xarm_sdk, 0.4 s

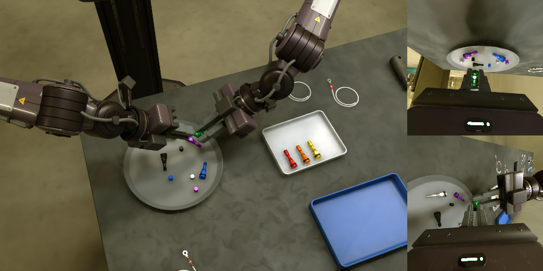R 440 33 96, -1 73 -68, 14 67 73, 9. L 440 72 68, 0 -76 -64, 100 0 0, 15. Base. Camera 837 -70 824, -45 17 -88, 32 95 1
right.set_servo_cartesian([439.7, 32.5, 96.0, 133.1, -6.5, 175.0])
right.set_gripper_position(69)
left.set_servo_cartesian([439.5, 72.4, 68.4, 179.8, 49.9, 89.7])
left.set_gripper_position(113)
base.move(0.0, 0.0, 0.0)

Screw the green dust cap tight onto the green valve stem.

right.set_servo_cartesian([439.8, 33.0, 96.2, 133.1, -8.2, 173.7])
right.set_gripper_position(174)
left.set_servo_cartesian([439.5, 72.7, 68.5, 179.8, 50.0, 89.6])
left.set_gripper_position(0)
base.move(0.1, 0.0, 0.0)
